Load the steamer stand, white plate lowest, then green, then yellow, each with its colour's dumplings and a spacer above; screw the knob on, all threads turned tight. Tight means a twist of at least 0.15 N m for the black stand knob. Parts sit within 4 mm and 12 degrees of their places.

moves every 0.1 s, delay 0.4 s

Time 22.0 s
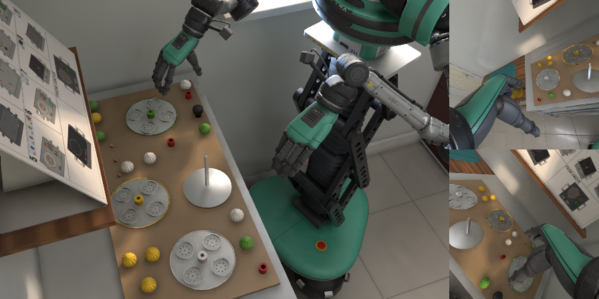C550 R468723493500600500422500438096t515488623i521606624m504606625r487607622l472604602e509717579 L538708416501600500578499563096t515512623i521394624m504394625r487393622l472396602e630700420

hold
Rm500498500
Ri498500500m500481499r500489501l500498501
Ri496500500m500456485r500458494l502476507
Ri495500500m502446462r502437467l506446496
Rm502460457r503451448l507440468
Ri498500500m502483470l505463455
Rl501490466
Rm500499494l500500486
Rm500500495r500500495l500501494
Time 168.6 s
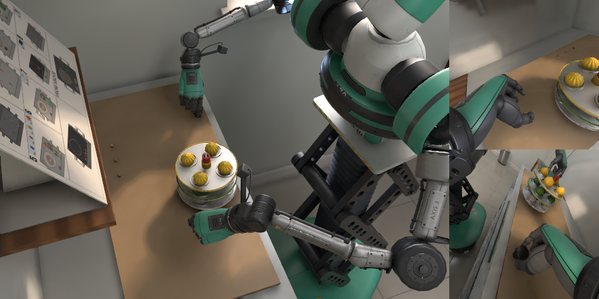C550 R476780523499600500507500400017t515523625i515567625m507544573r490540565l479539559e545710577 L488764405494591541599499516028t515483624i515424625m506456574r490460566l479461559e596726361

Rm500500497r500500497l500500498
Rm500500497r500500497l500500498
R500497500
R500487499m500500497r499501498l500501498
R501477496500499500500
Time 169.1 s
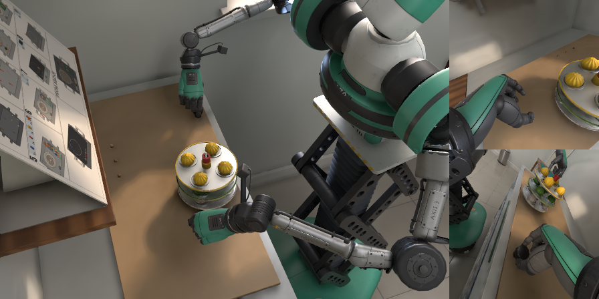C550 R476780523499600500507500400016t515525624i516568626m507544568r491540561l479540555e545710577 L488764405494591541599499516028t515483624i515424625m506456574r490460566l479461559e596726361

R502473485500498500500
R504474473500497500500m500501498r500501499l500501499
R505474462500496500500e483488501
R506474455500495500500
R506474453500495500500t503518495r500501499
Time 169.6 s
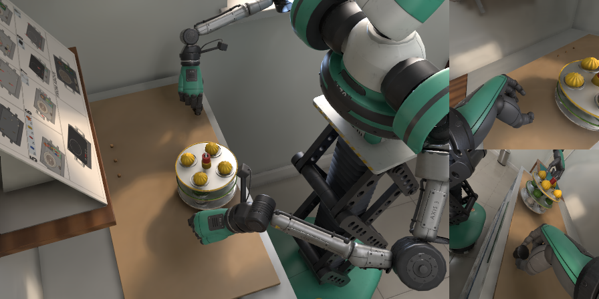C550 R476772520499600500508500400016t515525624i516568626m507544564r490541557l479541552e546708577 L488764405494591541599499516028t515483624i515424625m506456574r490460566l479461559e596726361

R506474453499496500500
R506477459499496500500e469476494
R505480464499496500500e470474493
R504481467499497500500e478494490
R504480465499497500500e484522483
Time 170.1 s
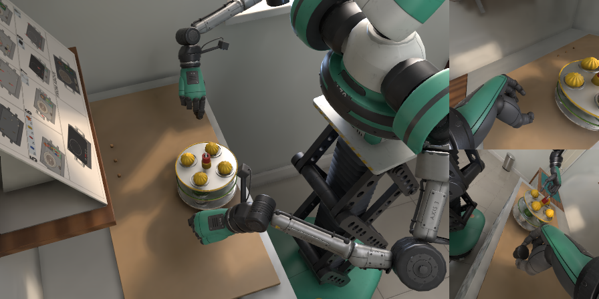C550 R479760500499600500516501401016t515525624i516568626m507545563r490542556l478542551e533701577 L488764405494591541599499516028t515483624i515424625m506456574r490460566l479461559e596726361

R505478460499496500500
R506475456500496500500
R506474454500496500500
R506475452499495500500
R506478453499495500500
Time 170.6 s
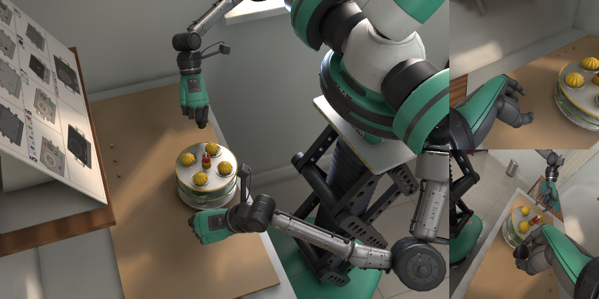C550 R482748479499600500522500403016t515525624i516568626m507545563r490542556l478542551e522702569 L488764405494591541599499516028t515483624i515424625m506456574r490460566l479461559e596726361

R505486459500496500500
R504494468500497500500
R503499482
R501500494
hold
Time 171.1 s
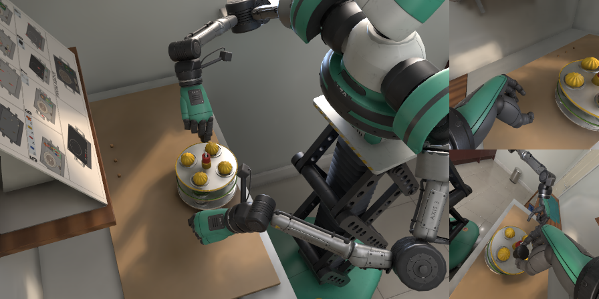C550 R485737455500600500530500405016t515525624i516568626m507545563r490542556l478542551e509715548 L488764405494591541599499516028t515483624i515424625m506456574r490460566l479461559e596726361

hold
hold
hold
hold
hold
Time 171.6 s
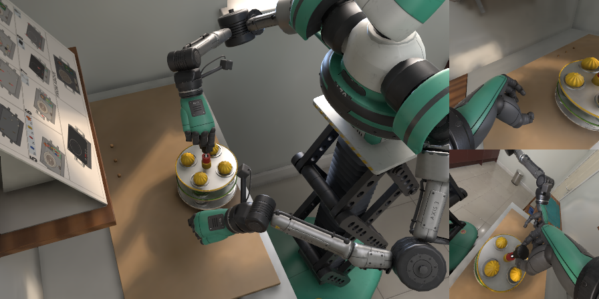C550 R485737451500600500531500405016t515525624i516568626m507545563r490542556l478542551e507717544 L488764405494591541599499516028t515483624i515424625m506456574r490460566l479461559e596726361

hold
R501500500
R501503500
R500505501
R500506501
R500505500
R500506500
R500506500
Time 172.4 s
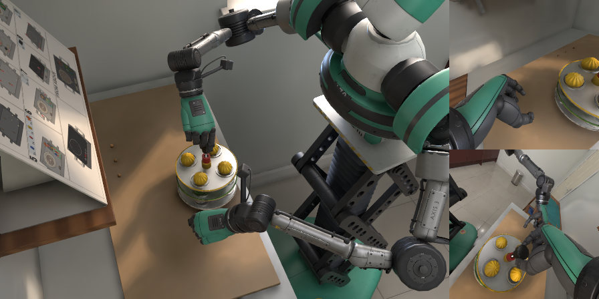C550 R486738451500600500531500405016t515525624i516568626m507545563r490542556l478542551e507717544 L488764405494591541599499516028t515483624i515424625m506456574r490460566l479461559e596726361

R500505500
R500505500
R500505500
R500504500
hold
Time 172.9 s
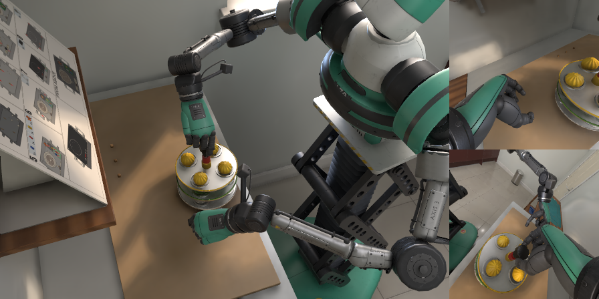C550 R485741451500600500531500405016t515525624i516568626m507545563r490542556l478542551e508718544 L488764405494591541599499516028t515483624i515424625m506456574r490460566l479461559e596726361

R500500500
hold
hold
hold
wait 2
R500500500500522500500
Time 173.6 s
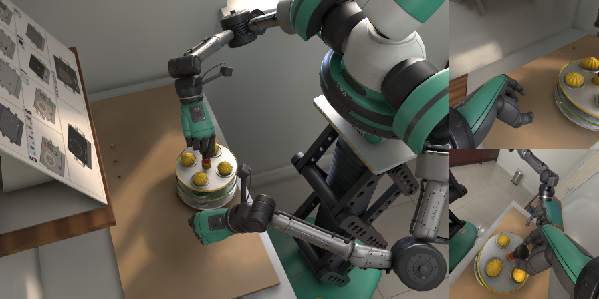C550 R485743451500600500531500405016t515525624i516568626m507545563r490542556l478542551e508718545 L488764405494591541599499516028t515483624i515424625m506456574r490460566l479461559e596726361

R500500500500544500500t503516496i501484495
R501500500500553501500t503516496i501485496
R501500500500553501500t503515496i501486496e512508507
R500500499499554500500t503514497
R500500499499554500500
R500500500500554500500t502514497i502487497
R500499500500551500500t501511498i501490498
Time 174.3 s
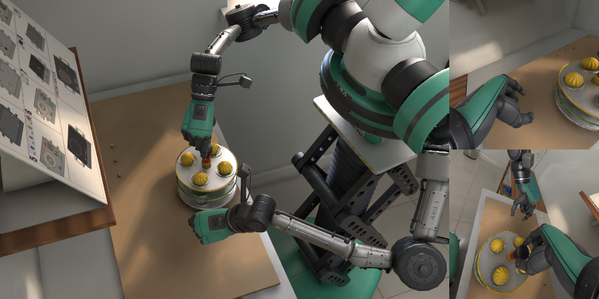C550 R486743451499600500464500407017t516525624i515568625m507545563r490542556l478542551e514718551 L489764405494591541599499516028t515483624i515424625m506456574r490460566l479461559e596726361

R500498499500534500500t500504499i500497499
R500498499501511501500t500499500i500501500
R500499500501482501500t501499500
R501499500501458500500t501499500i500502500
R501500501501447500500t500499500i500502500
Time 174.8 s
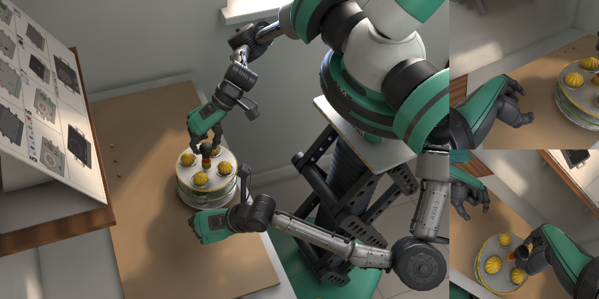C550 R485743450500600499405499468018t515523624i515568625m507545563r490542556l478542551e515730537 L488764405494591541599499516028t515483624i515424625m506456574r490460566l479461559e596726361

R500499501500445500500t500497500i500503500
R500499500500445499500t500498500i500503500m500500502r500499501l500499501
R500499499499445499500
R500499499499445499500m500499505r500498503l500499504
R500499500499445500500t499500500m500499507r500499505l500499503
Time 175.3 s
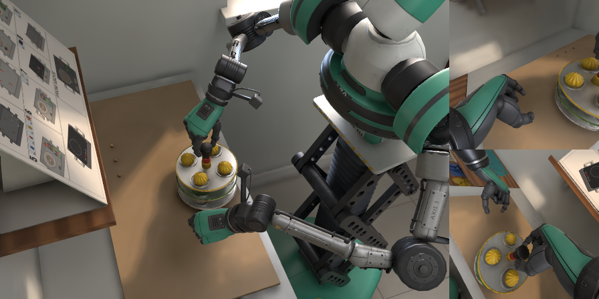C550 R486743451499600501455500411023t516520624i515572625m507545563r490542556l478541551e514720550 L488764405494591541599499516028t515483624i515424625m506456574r490460566l479461559e596726361

R500499500499445500500m500499507l501498503e483504467
R500499500500445499500m499500505r500500503l501498503
R501499499500445499500m499500503r500500502
R501499499500449500500t500503500i501497500m500500502r500500504l500501503
R500499500500466500500t500505500i501495500
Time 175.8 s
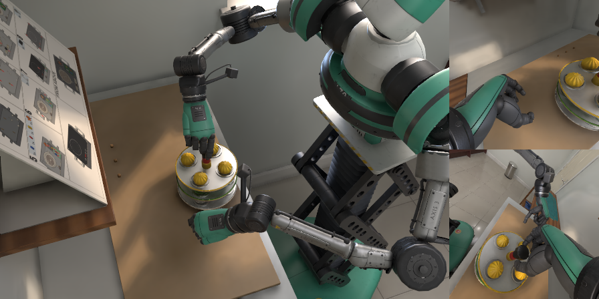C550 R485743451499600500549500413024t515520624i515573625m507543571r490540562l478539556e507717543 L488764405494591541599499516028t515483624i515424625m506456574r490460566l479461559e596726361

R500499500501485500500t500505500i500495500e492493489
R501499501501495500500t500505500i500495500
R500500501500501500500t499500500i500495500e497493504
R500501500500520500500t500503499i500497499
R500501500500542500500t501508498i501493498m500500499r500500499l501500499
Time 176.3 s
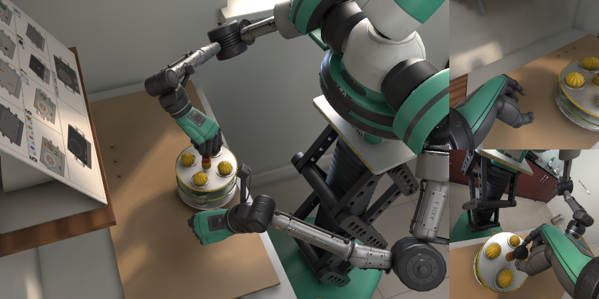C550 R486742450500600500590500457018t515523625i515569626m507543574r490540566l478539559e499715528 L488764405494591542599499516028t515483624i515424625m506456574r490460566l479461559e596726361

R500501501500553500500t501514497i501488497m500500497r500500497l501500497
R500500501499555500500t502514497
R500500500499555500500i501488497m500500497r500500497l501500497
R500500500499555500500i502487497m500500497r500500497
R500500500499555500500m500500497l500500498
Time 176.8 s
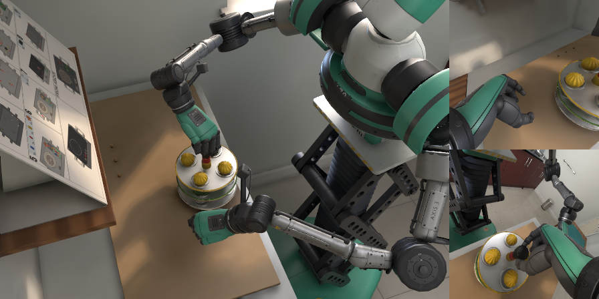C550 R485743451500600501552501415016t514525624i515568625m507543572r490540564l479539557e503714539 L488764405494591542599499516028t515483624i515424625m506456574r490460566l479461559e596726361

R500500500499555500500m500500497r500500497l500500498
R500500500500555500500
R500500499500556500500m500500497r500501497l500501498
R500500499500556501500
R500500499500553501500t502510498i501490498
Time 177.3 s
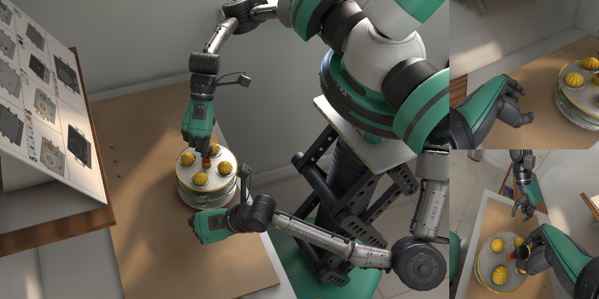C550 R485743451500600500457500410016t515525624i515568625m507543567r491540560l479540554e511712554 L488764405494591542599499516028t515483624i515424625m506456574r490460566l479461559e596726361

R500499499500535501500t500503499i500497499m500500501r500499501l500499501
R500498499501511500500t500499500i500501500m500500502
R500499500501482500500i500502500
R500499500501459500500t501499500i500502500
R500499501501448500500t501499500i500503500
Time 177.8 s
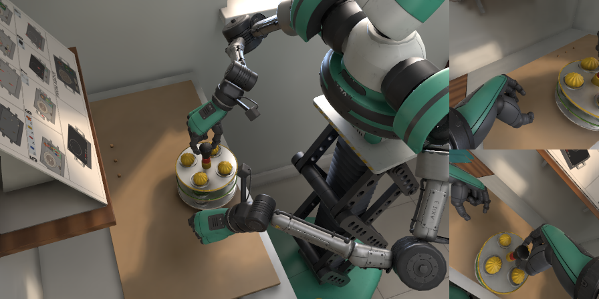C550 R485743451500600499406499467017t514524624i515568626m507543565r491541558l479540552e511724540 L489764405494591541599499516028t515483624i515424625m506456574r490460566l479461559e596726361

R500499501500445500500t500497500i500503500
R500499500499445500500t500498500i500503500r500500501
R499499500499446500500t500499500m500500504r500500503l500500503
R499499500499446500500m500500505r500500504
R499499499499445500500m500500505
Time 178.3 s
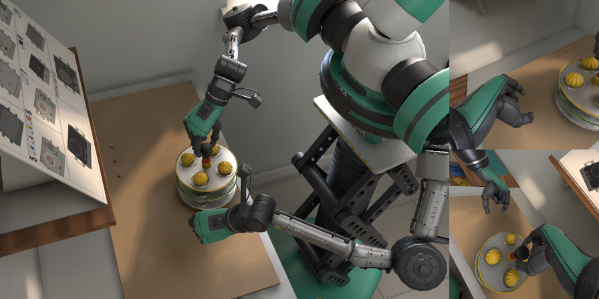C550 R486743451500600501455501411022t515521624i515572626m507543567r491540559l479539553e511714552 L489764405494591541599499516028t515483624i515424625m506456574r490460566l479461559e596726361

R500499499500445499500m499500504r500500502l500500502
R501500500500445499500r500500502
R501500500500445500500l500500502
R500499500500449500500t500503500i500497500r499501503l501500502
R500499500500466500500t500505500i500495500
